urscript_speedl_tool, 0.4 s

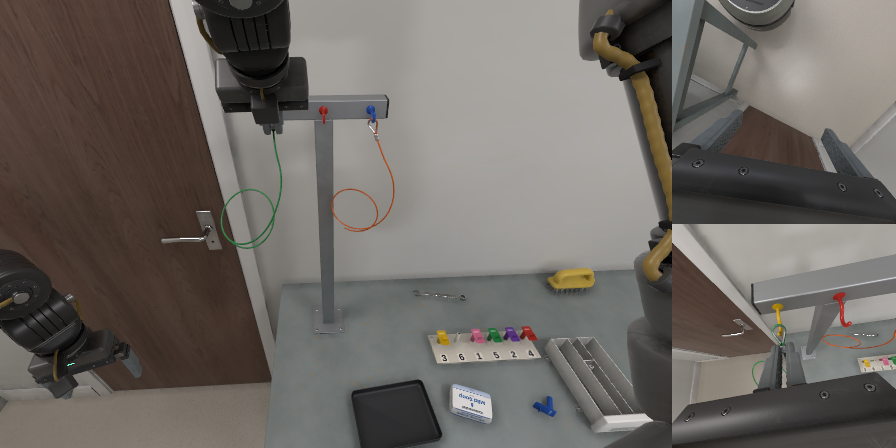R -101 176 481, -9 77 63, 99 1 13, 7. L -460 612 283, 0 100 0, -94 0 -34, 110. Head -20 38. Camera 833, 0 62 79, 100 0 0

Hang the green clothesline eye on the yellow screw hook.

speedl(in_tool([-0.013, 0.001, 0.029, 0.00, 0.00, 0.00]), a=5) # right
rq_move(255) # right
speedl(in_tool([0.000, 0.000, 0.000, 0.00, 0.00, 0.00]), a=5) # left
rq_move(0) # left
set_head([0.00, 0.00])
